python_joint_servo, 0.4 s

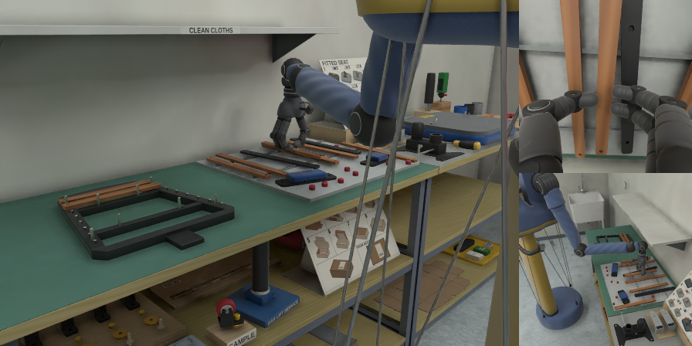R joints 9 12 52 89 3 -103 -117, 487 -795 814, 0 0 -100, 49 87 1, 18, tips 0 -22 159, 15 19 160, -15 19 160. Torso joints 924. Base. Camera 82 763 1199, 30 -91 -28, -95 -32 0
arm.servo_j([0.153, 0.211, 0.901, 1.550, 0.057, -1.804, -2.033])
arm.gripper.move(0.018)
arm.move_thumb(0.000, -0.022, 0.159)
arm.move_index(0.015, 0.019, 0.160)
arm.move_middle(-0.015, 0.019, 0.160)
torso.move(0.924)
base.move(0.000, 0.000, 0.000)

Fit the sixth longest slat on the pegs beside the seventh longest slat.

arm.servo_j([0.119, 0.191, 0.748, 1.650, 0.211, -1.864, -1.839])
arm.gripper.move(0.004)
arm.move_thumb(0.000, -0.017, 0.157)
arm.move_index(0.015, 0.015, 0.159)
arm.move_middle(-0.015, 0.015, 0.159)
